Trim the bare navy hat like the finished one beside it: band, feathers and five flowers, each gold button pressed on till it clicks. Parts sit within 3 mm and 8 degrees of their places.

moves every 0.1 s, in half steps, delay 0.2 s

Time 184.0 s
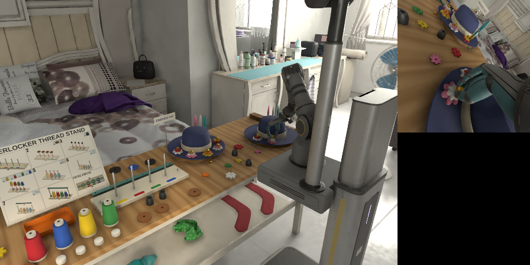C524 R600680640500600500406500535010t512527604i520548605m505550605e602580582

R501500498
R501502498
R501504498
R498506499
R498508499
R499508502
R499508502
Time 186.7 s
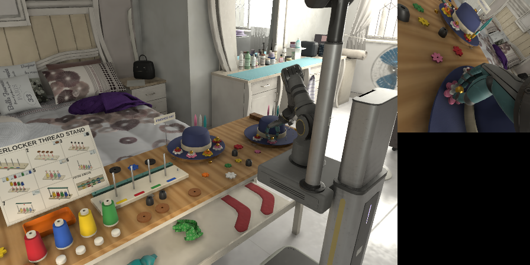C524 R600683640500600500406500535021t513522604i520556605m505556606e602581583

R500470500
R500446500
R500416500
R500390500
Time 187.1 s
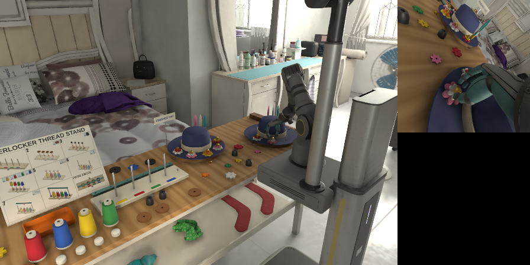C524 R600679640500600500407500535021t513522604i520556605m505556606e601579581

R500374500
R498384499
R500410500
R500442500
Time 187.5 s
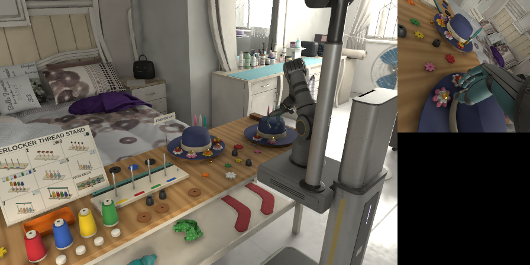C524 R600662640500600500407500535021t513522604i520556605m505556606e601571573

hold
hold
hold
hold
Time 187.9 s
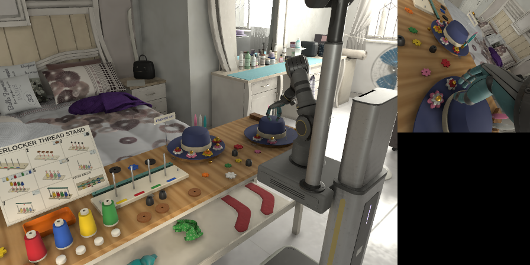C524 R600655639500600500406500535021t513522604i520556605m505556606e602568570

hold
B500502500
B500506500
B501513500
B502521500
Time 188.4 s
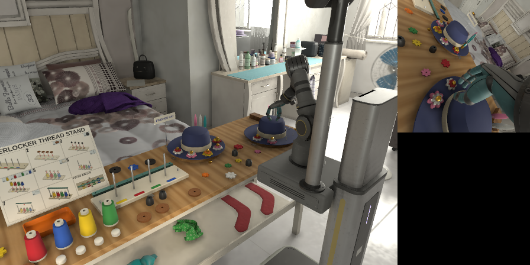C524 R599655639500600500406500535021t513522604i520556605m505556606e601569569

B502529500
B502535500
R498498499 B502542500
B503548500
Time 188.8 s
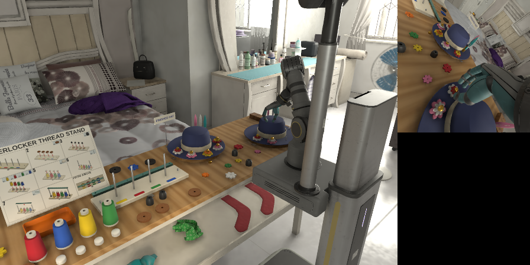C524 R590655633500600500406500535021t513522604i520556605m505556606e592569563

B503554500
B504559500
B504564500
B504568500
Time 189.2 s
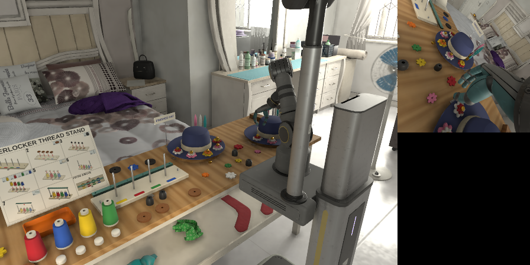C524 R573655621500600500406500535021t513522604i520556605m505556606e575569551

B504571500
B505574500
B505576500
B505578499
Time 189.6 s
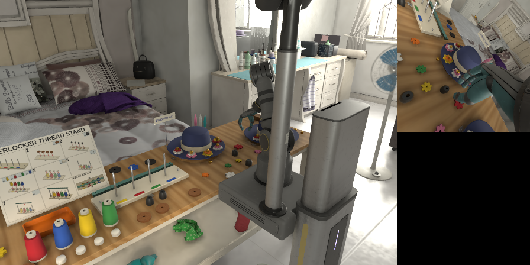C524 R550655604500600500406500535021t513522604i520556605m505556606e552569534

B505578499
B505578500
B505577500
B505576500
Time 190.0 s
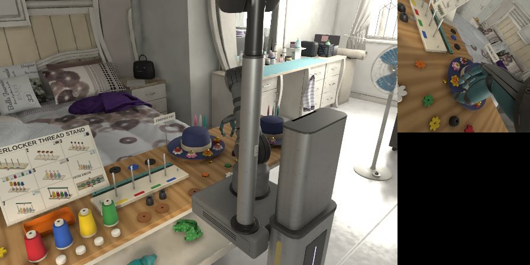C524 R525655585500600500407500536021t513522604i520556605m505556606e527569516

B504573500
B504570500
B504567500
B504563500
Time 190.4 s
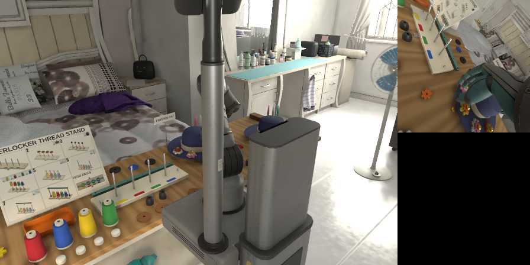C524 R498655566500600500407500536021t513523604i520556605m505556606e503569498

B503558500
B503553500
B503547500
B503540500
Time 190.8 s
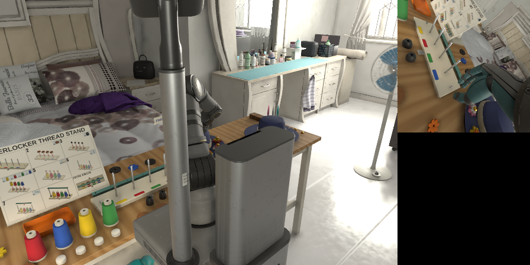C524 R481655554500600500407500536021t513523604i520556605m505556606e483569484

B502533500
B502527500
B501520500
B501512500
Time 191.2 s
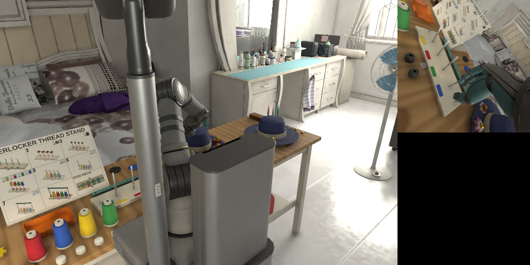C524 R469655545500600500407500536021t513522604i520556605m505556606e471569476

hold
hold
hold
hold
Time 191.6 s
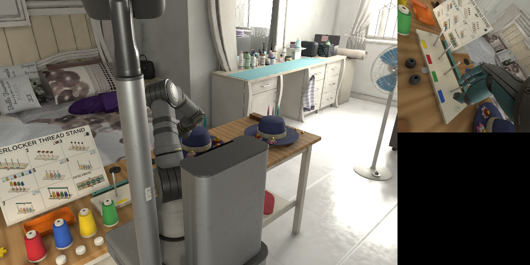C524 R467655544500600500407500536021t513522604i520556605m505556606e469569474

hold
R481500488500498500500t500497500i500503500m500503500
R460500473t500491500i500509500m500508500
R430498454500494500500t500486500i500514500m500513500
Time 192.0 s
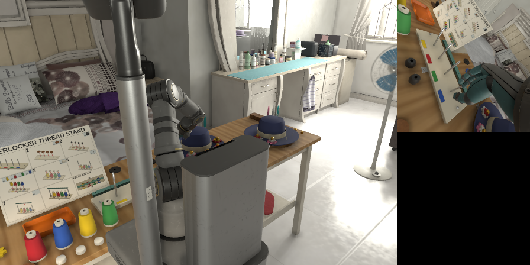C524 R466655543500600500406500535024t513521604i520558605m505558606e469568474

R406498436500494500500t500483500i500517500m500517500
R389498425500492500500t500484500i500515500m500516500
R378500418500492500500i500510500
R375500415500490500500
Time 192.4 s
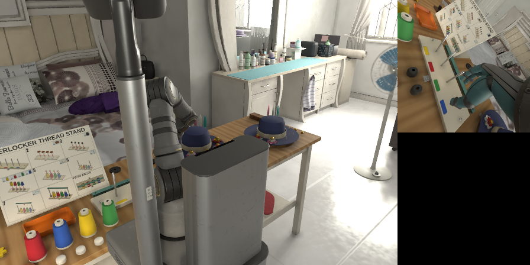C524 R454655535500600500406500533057t512505605i520575606m505574606e467564466

R375500415500490500500
R373498414498490499500t500499500
R373500414498490499500
R373502414498490499500
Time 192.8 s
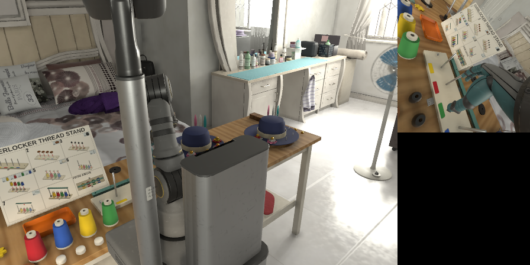C524 R435655522500600501404500528067t512499604i520579606m506579606e466560456

R375508415499490502500
R375512415499490502500
R375518415499490502500
R375522415500490500500
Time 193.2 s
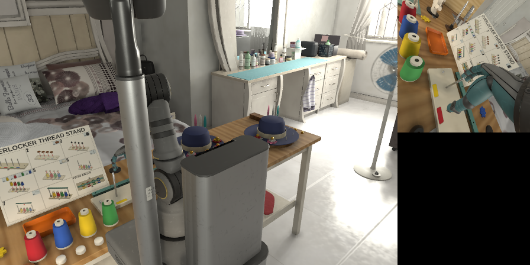C524 R416656509500600500403500523068t512499605i520579606m506579606e465558451

R375524415500490500500
R377526417500492500500
R377526415499492502500
R377526415499492502500
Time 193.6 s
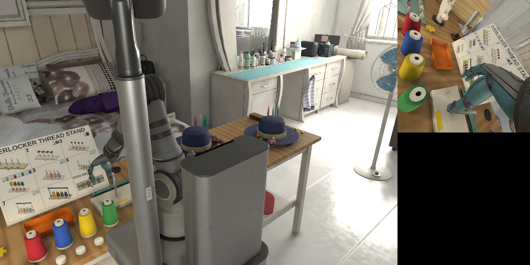C524 R396659496501600500402501518068t512499605i520579606m506579606e459559450

R375524415499490502500
R375524415499490502500
R375526417500490500500
R375526417500490500500
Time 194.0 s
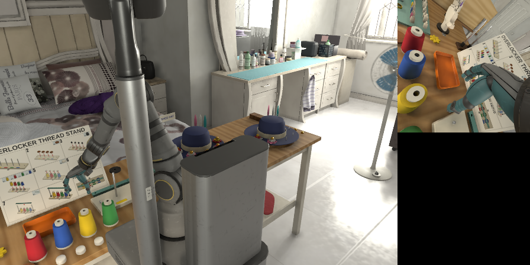C524 R377663482500600500401500513068t512499605i520579606m506579606e450563449

R375526415500490500500
R375524415501492502500
R377524415501492502500
R377524417501492502500
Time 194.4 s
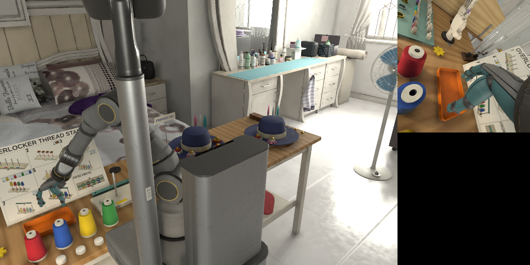C524 R358668469501600500400501508068t512499605i520579606m506579606e438569445

R377524417499490502500
R375524417499490502500
R378528418499490502500
R391540426
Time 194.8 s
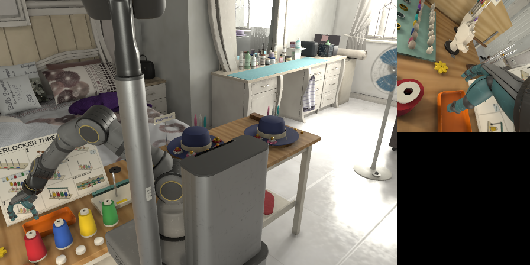C524 R339672456500600500400500504068t512499605i520579606m506579606e426581436

R408554437500494500500
R438560456e461590490
R464558475499496502500
R484540491
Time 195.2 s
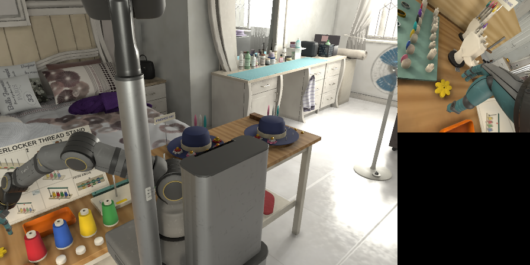C524 R323679445501600500400501500068t512499605i520579606m506579606e417597429

hold
hold
R501502502
hold
